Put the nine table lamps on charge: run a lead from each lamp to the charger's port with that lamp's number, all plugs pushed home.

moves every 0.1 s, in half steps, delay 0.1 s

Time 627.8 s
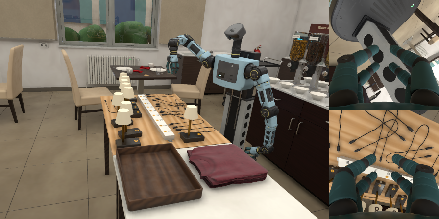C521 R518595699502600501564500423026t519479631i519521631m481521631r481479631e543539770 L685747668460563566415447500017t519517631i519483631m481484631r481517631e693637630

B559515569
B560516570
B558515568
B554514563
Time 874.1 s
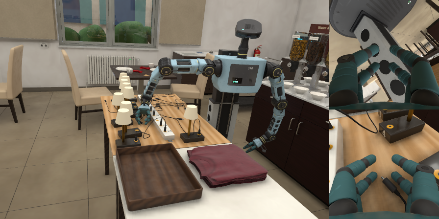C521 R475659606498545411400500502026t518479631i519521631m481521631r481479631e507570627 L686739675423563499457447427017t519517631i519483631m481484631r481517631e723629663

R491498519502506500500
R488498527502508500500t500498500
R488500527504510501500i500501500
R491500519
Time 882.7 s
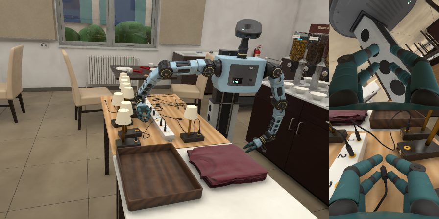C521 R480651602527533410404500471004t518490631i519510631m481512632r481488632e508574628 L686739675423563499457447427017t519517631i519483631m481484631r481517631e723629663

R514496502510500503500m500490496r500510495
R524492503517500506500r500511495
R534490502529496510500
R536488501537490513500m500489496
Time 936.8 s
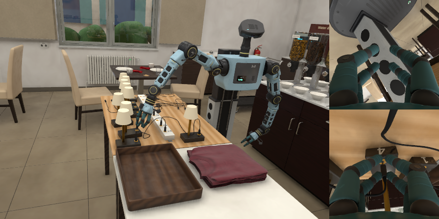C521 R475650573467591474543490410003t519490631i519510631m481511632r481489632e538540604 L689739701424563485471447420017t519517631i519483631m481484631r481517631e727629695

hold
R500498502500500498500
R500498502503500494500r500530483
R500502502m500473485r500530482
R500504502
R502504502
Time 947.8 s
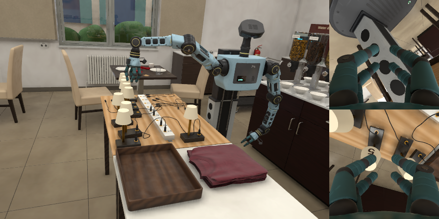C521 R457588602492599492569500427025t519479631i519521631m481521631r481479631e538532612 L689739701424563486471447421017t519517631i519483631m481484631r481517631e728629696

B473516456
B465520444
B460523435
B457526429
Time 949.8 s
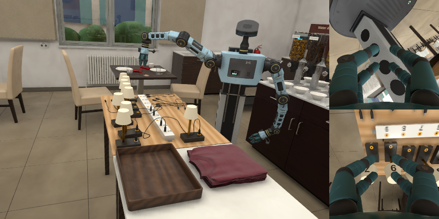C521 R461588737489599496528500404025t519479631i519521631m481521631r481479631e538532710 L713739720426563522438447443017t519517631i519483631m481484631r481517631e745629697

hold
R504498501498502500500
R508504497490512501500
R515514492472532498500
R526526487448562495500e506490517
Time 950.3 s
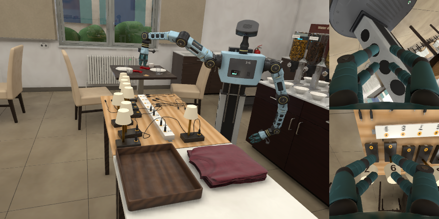C521 R461589737489599494525497403025t519479631i519521631m481521631r481479631e538531710 L713739720426563522438447443017t519517631i519483631m481484631r481517631e745629697

R532532484422594492500e507488527
R534530484397626485500e510486536
R531518492374650476500e514482546
R525504511355668465500e515482554
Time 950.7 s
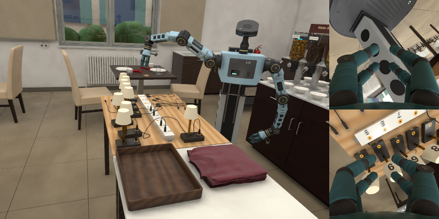C521 R466594733481590461474457414025t519479631i519521631m481521631r481479631e540529715 L713739720426563522438447443017t519517631i519483631m481484631r481517631e745629697

R521490541342674459500e517484559
R519486575334670456500e518488561
R527488606336660461500e518492561
R536496624345644470500e517494555
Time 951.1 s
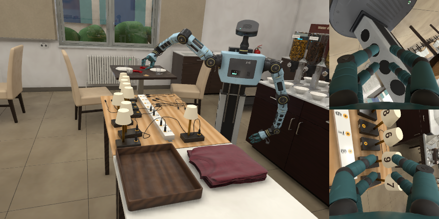C521 R468592739441549435425437520026t519479631i519521631m481521631r481479631e542527724 L713739720426563522438447443017t519517631i519483631m481484631r481517631e745629697

R546504625366622479500e514496546
R548510609393596486500e511498538
R540510580426566492500e507500525
R526508546458538497500
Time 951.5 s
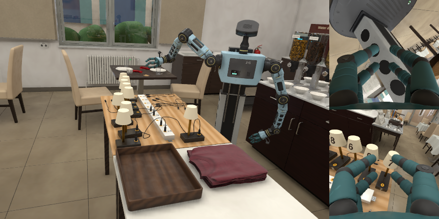C521 R474591758409518462459488590025t519479631i519521631m481521631r481479631e544526731 L713739720426563522438447443017t519517631i519483631m481484631r481517631e745629697

hold
hold
hold
hold
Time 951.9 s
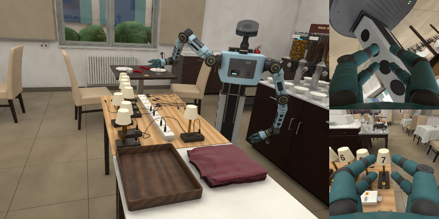C521 R476592762406515470470500595025t519479631i519521631m481521631r481479631e545526732 L713739720426563522438447443017t519517631i519483631m481484631r481517631e745629697

R500498500500500500500
hold
R503504494500504500500
R504514484500512502500e492502481
R509532475500522502500e487506474
R517564466500532502500
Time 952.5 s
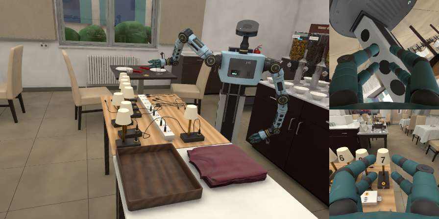C521 R476593762405514474473500596025t519479631i519521631m481521631r481479631e544526730 L713739720426563522438447443017t519517631i519483631m481484631r481517631e745629697

R525592459500538500500
R533610450500544498500
R540616443501546496500
R545616435501548494500
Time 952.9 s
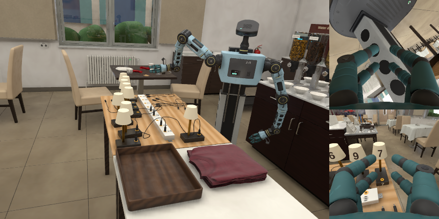C521 R479605757401513491491500600025t519479631i519521631m481521631r481479631e541529729 L713739720426563522438447443017t519517631i519483631m481484631r481517631e744629697

R547614430499548490500
R548612426498546488500
R546610425498546486500
R540606427496546483500
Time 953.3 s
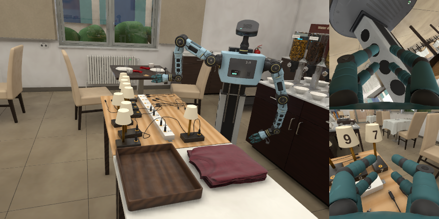C521 R486625746403517519520501598025t519479631i519521631m481521631r481479631e535541731 L713739720426563522438447443017t519517631i519483631m481484631r481517631e744629697

R533602432494544481500
R526592439494540481500
R519582450492534483500
R509570465494530487500
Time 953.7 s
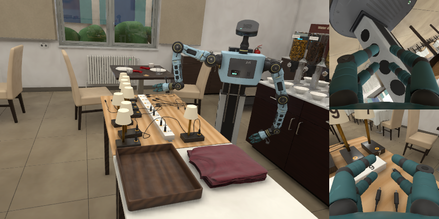C521 R491641736413527541542500591025t519479631i519521631m481521631r481479631e530554730 L713739720426563522438447443017t519517631i519483631m481484631r481517631e744629697

R503554478495522491500
R499534490497514494500
R501516496
hold
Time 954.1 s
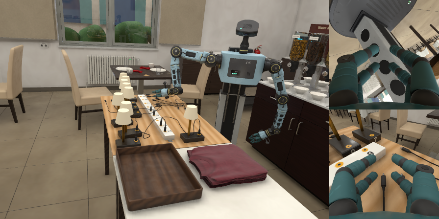C521 R491650732419532550553500585025t519479631i519521631m481521631r481479631e529560728 L713739720426563522438447443017t519517631i519483631m481484631r481517631e744629697

hold
hold
R500516500500496500500
R500534500500494500500
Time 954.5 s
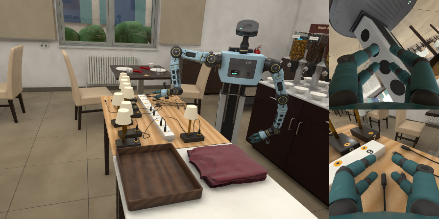C521 R491651732420533550553500585025t519479631i519521631m481521631r481479631e529560728 L713739720426563522438447443017t519517631i519483631m481484631r481517631e744629697

R500542502
R502542500
R502534500
R502526500
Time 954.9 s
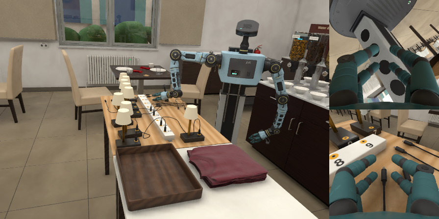C521 R491657732419532548551500586025t519479631i519521631m481521631r481479631e528565726 L713739720426563522438447443017t519517631i519483631m481484631r481517631e744629697

hold
hold
hold
Rt500505500i500495500m500495500r500505500
hold
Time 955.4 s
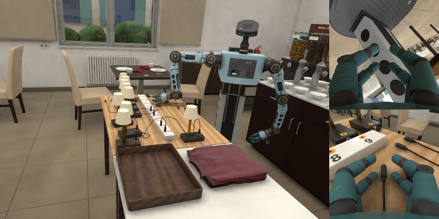C521 R491659732419532548551500586025t519479631i519521631m481521631r481479631e528568725 L713739720426563522438447443017t519517631i519483631m481484631r481517631e744629697

Rt500505500i500495500m500495500r500505500
Rt500505500i500495500m500495500r500506500
Rt500505500i500495500m500495500r500506500
Rt500505500i500495500m500495500r500506500
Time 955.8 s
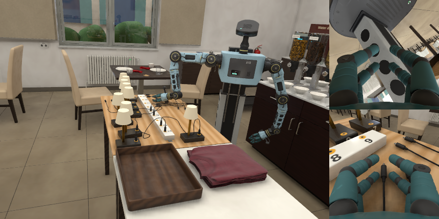C521 R491659732419533548551500586012t519486631i519514631m481515631r481485632e528568725 L713739720426563522438447443017t519517631i519483631m481484631r481517631e744629697

Rt500505500i500495500m500495500r500506500
Rt500505500i500495500m500499500r500502499
Rt500505500i500495500r500501499
Rt500505500i500495500
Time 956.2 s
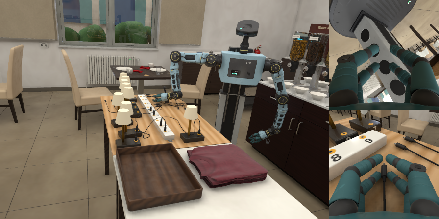C521 R491659732419533548551500586002t519491631i519509631m481513632r481487632e528568725 L713739720426563522438447443017t519517631i519483631m481484631r481517631e744629697

R500498500t500500499i500499500m500496499r500505499
R500488500i500501499r500505499
R500476500t500497499i500502499m500497499r500504499
R502456500t500497500r500503499
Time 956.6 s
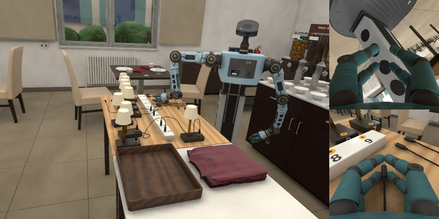C521 R491658732419533548551500586000t519493631i519508631m481513632r481487632e528567725 L713739720426563522438447443017t519517631i519483631m481484631r481517631e744629697

R502446500e507452521
R502454500m500496499r500504499e507462521
hold
Rm500495498r500505498
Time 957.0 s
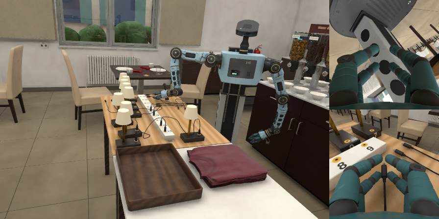C521 R491651732419533548551500586003t519490631i519509631m481513632r481487632e529560728 L713739720426563522438447443017t519517631i519483631m481484631r481517631e744629697

Rm500494498
Rr500506498
Rm500494498
Rm500493498r500507498
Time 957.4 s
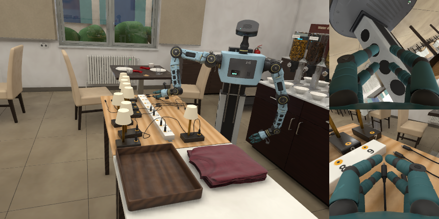C521 R491651732419533548551500586003t519490631i519510631m481513632r481487632e529560728 L713739720426563522438447443017t519517631i519483631m481484631r481517631e744629697

R500498498497506496500
R498498498493514489500m500492498r500508497
R494498497488524482500
R492498497483530478500
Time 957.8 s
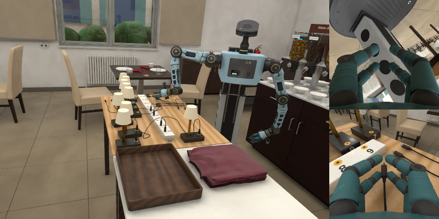C521 R491651732421535550553500585003t519490631i519510631m481512632r481487632e529559729 L713739720426563522438447443017t519517631i519483631m481484631r481517631e744629697

R488494496479534475500m500491497r500509497
R486494498475536473500
R484492498473536472500m500490496r500510496
R482492500471536472500
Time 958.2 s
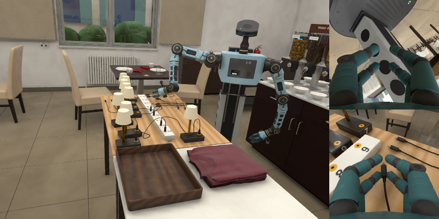C521 R490651732438552559569500572003t519490631i519510631m481512632r481488632e532553733 L713739720426563522438447443017t519517631i519483631m481484631r481517631e744629697

R480490499469536474500
R476488501469536476500m500489495r500511495
R474488501467536478500
R473488503466534480500
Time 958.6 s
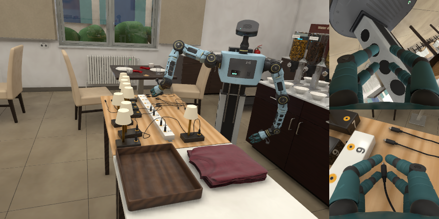C521 R487650733459569560582500557003t519490631i519510631m481512632r481488632e534549736 L713739720426563522438447443017t519517631i519483631m481484631r481517631e744629697

R471490502466534481500m500488495r500512495
R471490504466536483500e509506525
R469490504466536485500
R469490504464536485500m500487494r500513495
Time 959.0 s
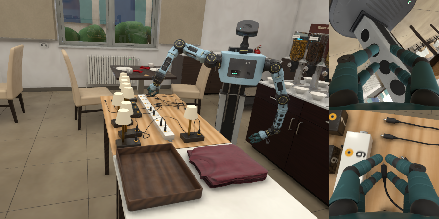C521 R482649733477582552592500540003t519490631i519510631m481512632r481488631e535549740 L713739720426563522438447443017t519517631i519483631m481484631r481517631e745629697

R471490506463536487500
R471490506463536489500
R471490504463536493500m500486493r500514494
R473492505462536495500
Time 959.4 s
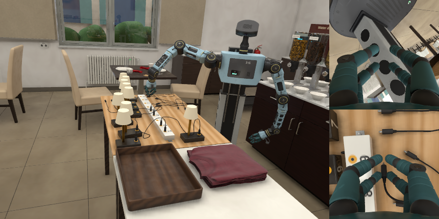C521 R478648734493592538598499521003t519490631i519510631m481512632r481488632e536552743 L713739720426563522438447443017t519517631i519483631m481484631r481517631e745629697

R475492505462536497500m500486494r500515494
R475492505464538497500
R475490503464538499500m500485494
R477490503464538501500
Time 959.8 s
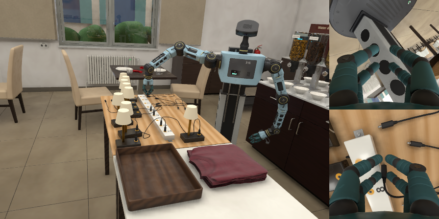C521 R474647734500598521600500504003t519490631i519510631m481512631r481488632e536554745 L713739720426563522438447443017t519517631i519483631m481484631r481517631e745629697

R477490503463536503500r500516493
R477488503463536505500m500484493
R477484503463536507500
R477482505462536509500
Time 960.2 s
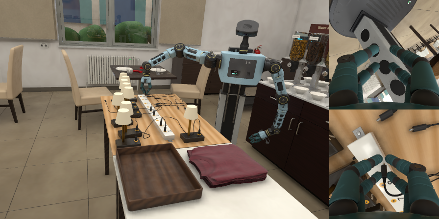C521 R470646734501600499598499481003t519490631i519510631m481512631r481488632e538558749 L713739720426563522438447443017t519517631i519483631m481484631r481517631e745629697

R477480505462536511500m500483493r500517493
R477480505462534511500
R477482505466534512500
R477488505468530512500m500482492r500518492
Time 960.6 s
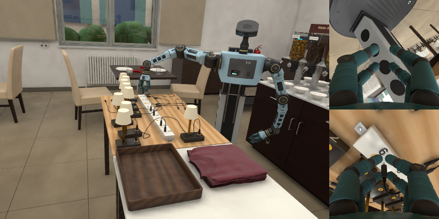C521 R466643734494598481593499464003t519490631i519510631m481512632r481488632e540560753 L713739720426563522438447443017t519517631i519483631m481484631r481517631e745629697

R477496503474528513500
R479504503481522510500
R486504502m500481491
R492502499494508503500
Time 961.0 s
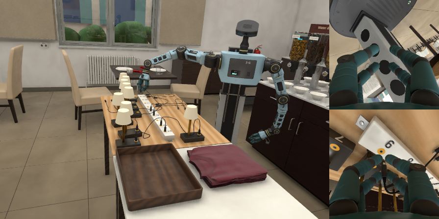C521 R462642735484593468587498450003t519490631i519510631m481512632r481489632e543564757 L713739720426563522438447443017t519517631i519483631m481484631r481517631e745629697

R498500498r500519491
Rm500480491
hold
hold
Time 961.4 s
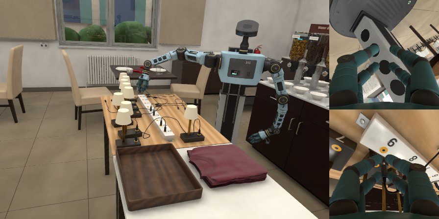C521 R461643735482592466585498448003t519490631i519510631m481512632r481489632e543565757 L713739720426563522438447443017t519517631i519483631m481484631r481517631e745629697

Rm500480490
Rm500479490r500520490
hold
R502496498
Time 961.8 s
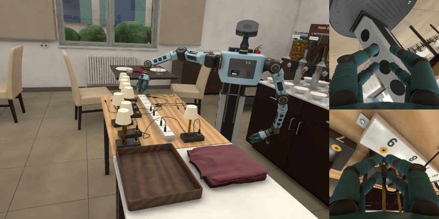C521 R461643735482592466585498447003t519490631i519510631m481512632r481489632e543565757 L713739720426563522438447443017t519517631i519483631m481484631r481517631e745629697

hold
Rm500478489r500521489
hold
hold
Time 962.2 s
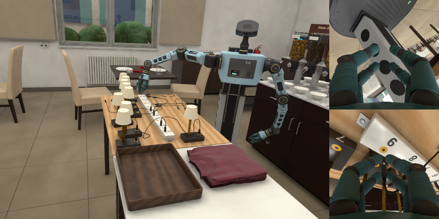C521 R461642735482592466585498448003t519490631i519510631m481512632r481489632e543565757 L713739720426563522438447443017t519517631i519483631m481484631r481517631e745629697

R509516509502500498500
R514532518504500497500m500477488r500521489
R514536518r500522489
R509530511
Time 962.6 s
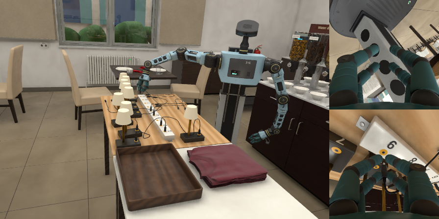C521 R462645737483593467585497448003t519490631i519510631m481512632r481489632e543566757 L713739720426563522438447443017t519517631i519483631m481484631r481517631e745629697

R505520505500500498500
R504514501m500476487
R502512498r500522488
R502510500r500523488
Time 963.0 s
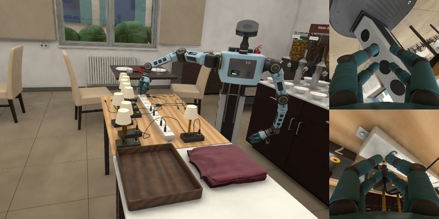C521 R463649738483593467585497448003t519490631i519510631m481512632r481489632e543568757 L713739720426563522438447443017t519517631i519483631m481484631r481517631e745629697

hold
Rm500475487
hold
hold
